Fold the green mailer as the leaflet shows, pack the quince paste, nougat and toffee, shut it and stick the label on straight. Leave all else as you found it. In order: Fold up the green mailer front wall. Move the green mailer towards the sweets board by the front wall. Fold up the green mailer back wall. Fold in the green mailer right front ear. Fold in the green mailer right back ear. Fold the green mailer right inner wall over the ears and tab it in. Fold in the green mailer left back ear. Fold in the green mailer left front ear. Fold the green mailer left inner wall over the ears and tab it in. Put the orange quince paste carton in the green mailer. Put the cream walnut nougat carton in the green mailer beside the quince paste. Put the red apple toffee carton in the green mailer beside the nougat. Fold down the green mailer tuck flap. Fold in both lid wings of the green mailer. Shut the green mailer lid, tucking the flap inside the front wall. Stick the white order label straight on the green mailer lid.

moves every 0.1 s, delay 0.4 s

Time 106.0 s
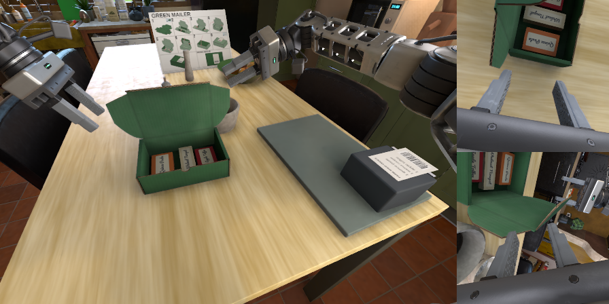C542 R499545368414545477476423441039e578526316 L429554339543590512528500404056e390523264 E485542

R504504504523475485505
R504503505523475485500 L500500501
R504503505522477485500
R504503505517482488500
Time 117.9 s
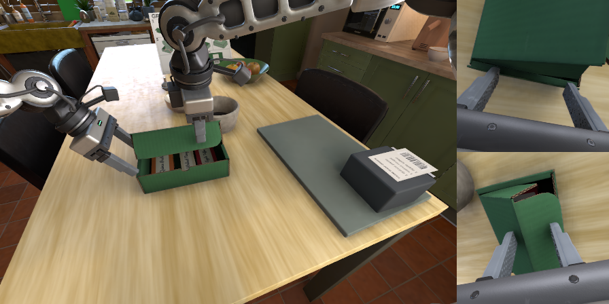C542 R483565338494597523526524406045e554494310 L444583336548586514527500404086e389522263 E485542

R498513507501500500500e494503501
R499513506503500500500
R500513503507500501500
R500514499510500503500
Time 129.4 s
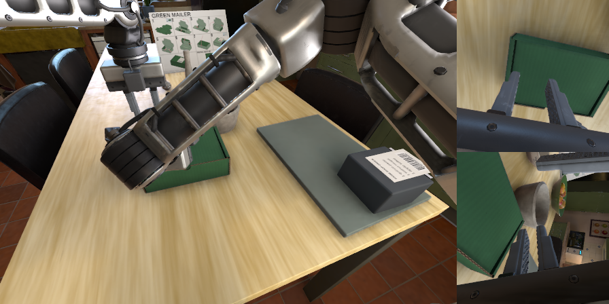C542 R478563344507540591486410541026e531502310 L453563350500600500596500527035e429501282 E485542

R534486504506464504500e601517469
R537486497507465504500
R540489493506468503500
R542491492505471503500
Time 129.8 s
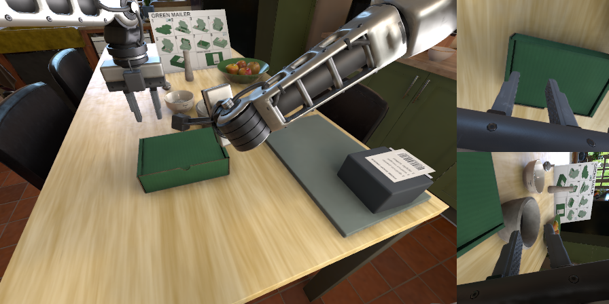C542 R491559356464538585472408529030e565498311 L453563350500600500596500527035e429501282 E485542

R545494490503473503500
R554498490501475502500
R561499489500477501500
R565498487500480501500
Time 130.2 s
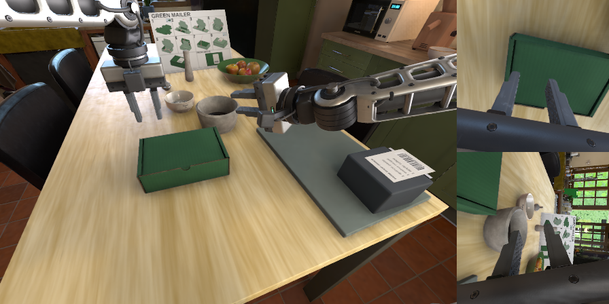C542 R507554355426529561468405506030e604509295 L453563350500600500596500527035e429501282 E485542

R566497486499482501500
R567498486498485500500
R567499486498488499500
R567499485499490498500
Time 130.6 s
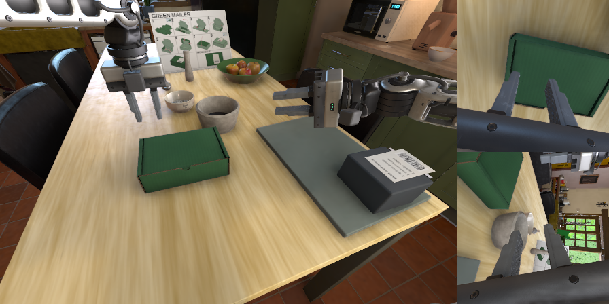C542 R530553351409526532471405494030e621528276 L453563350500600500596500527035e429501282 E485542

R567500485500492497500
R567501485500495495500
R567501484501497494500
R566503483501499493500
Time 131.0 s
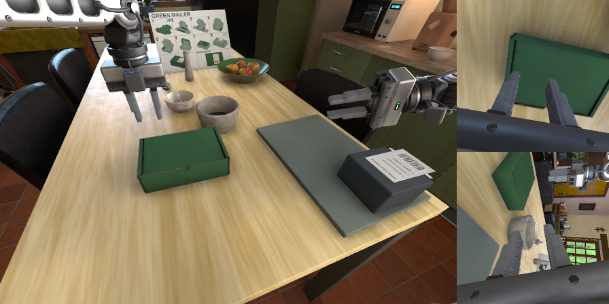C542 R560553345405527514471405489030e625533267 L453563350500600500596500527035e429501282 E485542

R564507481501501492500
R558515478501502492500e501507491
R549522477501503493500
R534522481501502496500
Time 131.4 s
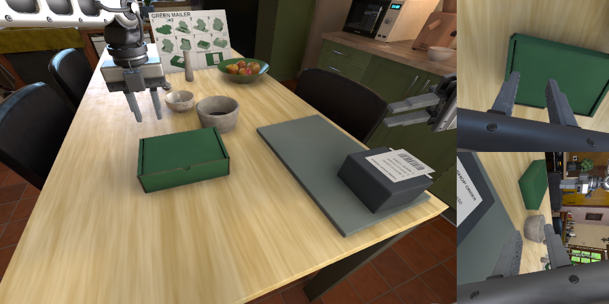C542 R589554338406534508465407486030e626534263 L453563350500600500596500527035e429501282 E485542

R521517486501501497500
R509509494
hold
R500500501
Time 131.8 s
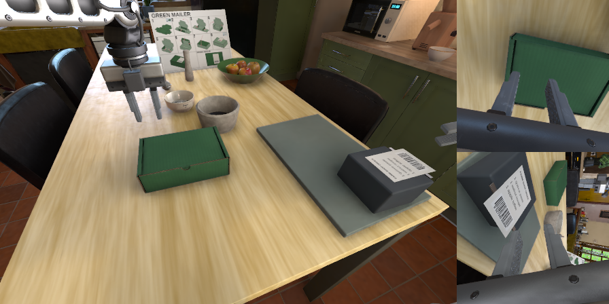C542 R610560329411543512456411487030e627537258 L453563350500600500596500527035e429501282 E485542

hold
R499501501
R498507502499500501500
R496513505499501503500
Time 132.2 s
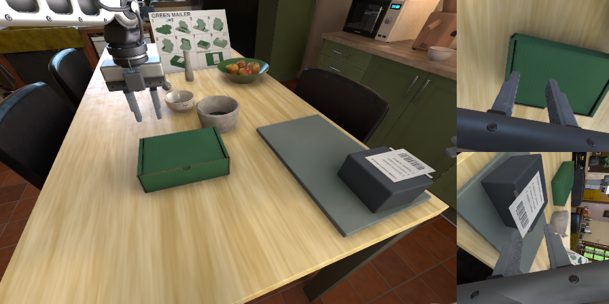C542 R616565325412545513453413486030e627537256 L453563350500600500596500527035e429501282 E485542

R494520508499501504500
R491523508499500504500
R488519505499500503500
R486512501
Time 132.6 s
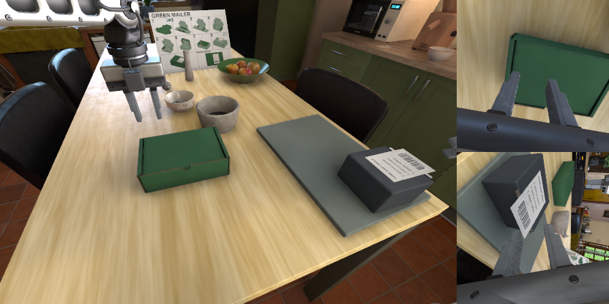C542 R615566326411544513454412487030e627537257 L453563350500600500596500527035e429501282 E485542

R486505498500501501500
R487500497
R491497497500500500500
R495497498
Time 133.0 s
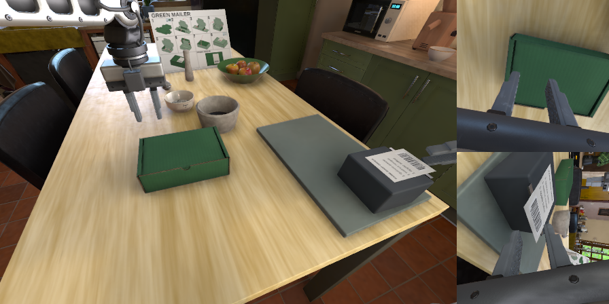C542 R612574328409540512458410488030e626536261 L453563350500600500596500527035e429501282 E485542

R498498500
R499499500
R500500500500500500470
hold
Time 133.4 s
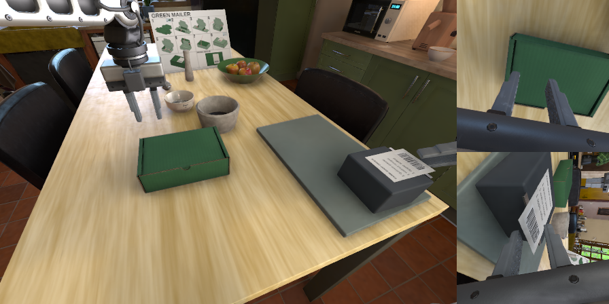C542 R606575327409539513459409489030e627537256 L453563350500600500596500527035e429501282 E485542

R500500500
hold
hold
hold
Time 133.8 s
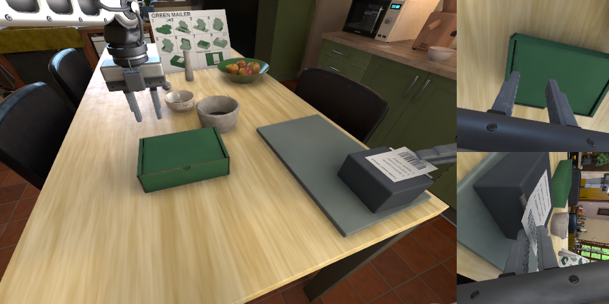C542 R606574327409539513460409488001e627537256 L453563350500600500596500527035e429501282 E485542

R502502500
R504497501500500497500
R508487502
R511476503501500496500
R509466505502500495500
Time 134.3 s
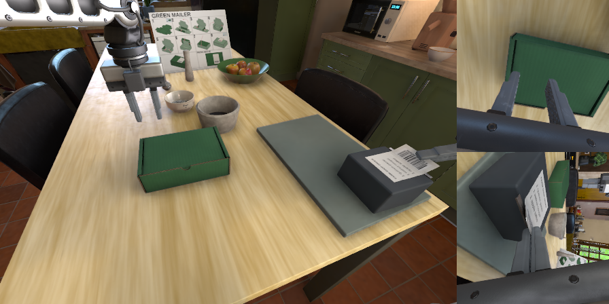C542 R606573327408538513461409488000e627537256 L453563350500600500596500527035e429501283 E485542

R504462508
R487469513501498500500
R468479517500497504500
R452488519500498508500
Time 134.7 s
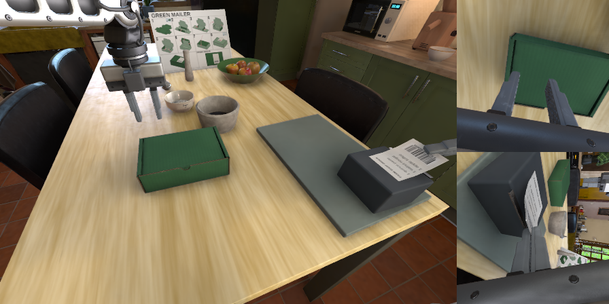C542 R608568328410541513457410488000e627537256 L453563350500600500596500527035e429501282 E485542

R444494519499499509500
R441497518499500509500
R440497517499501508500
R440498516499503507500
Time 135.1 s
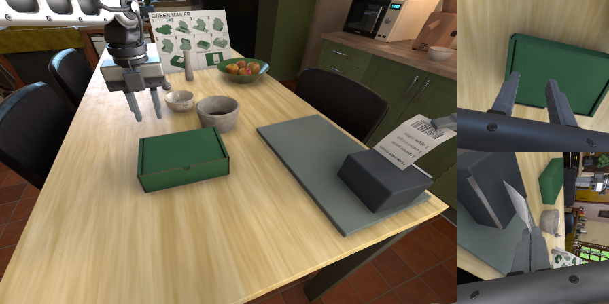C542 R603555333410542512457411486000e627535259 L453563350500600500596500527035e429501282 E485542

R440499516499505506500
R440499515500507505500
R440500514501509503500
R440500513501510502500
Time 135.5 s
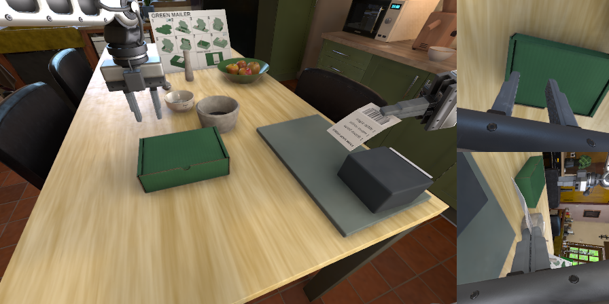C542 R579553341405531511468406487000e626533263 L453563350500600500596500527035e429501282 E485542

R440500513501512501500
R440500512502514500500
R442501510502516499500e491490522 Le500500501
R451502508501516498500
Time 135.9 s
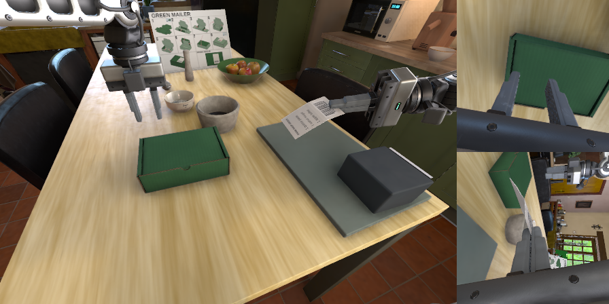C542 R553552347405524519474404490000e625532267 L453563350500600500596500527035e429501282 E485542

R459501506500516498500
R463501505500515499500
R462500505499517499500e467451536
R462505507497522498500e451446543
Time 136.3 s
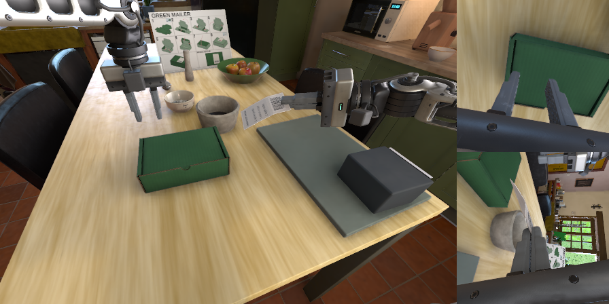C542 R528553352410523537472404493000e622530276 L453563350500600500596500527035e429501282 E485542

R462511508495527496500e438455547
R463513507493531496500e426469548
R464516503491533496500
R465516497492535496500
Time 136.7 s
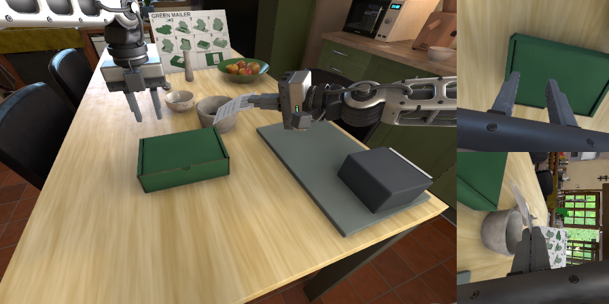C542 R511553354421525556470405500000e613516288 L453563350500600500596500527035e429501282 E485542

R465514489494535496500
R467510478497534497500e400503510
R469507469500532498500e407510499
R476504469502525498500
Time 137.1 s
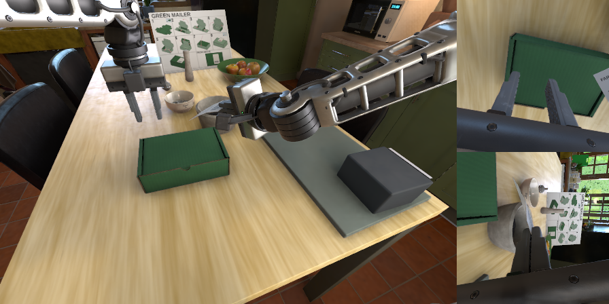C542 R495558357452536580470408523000e582501307 L453563350500600500596500527035e429501282 E485542

R484502475502517499500
R493500486501509500500
hold
hold
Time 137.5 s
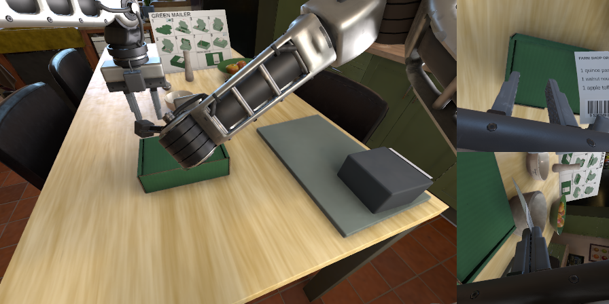C542 R481563348497541591482410540000e542501313 L453563350500600500596500527035e429501282 E485542

hold
hold
R500505500 L506503502
R500511498 L513506505
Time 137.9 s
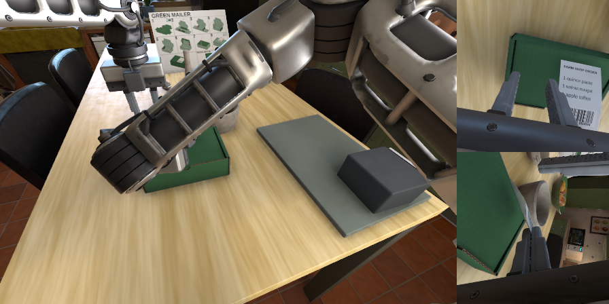C542 R477563341512540591488410541000e529504311 L453563350500600500596500527035e429501282 E485542

R502520495 L524511508500499500500
R503526492 L531514511
R503527491 L534517512
R503524491 L531519511500499500500
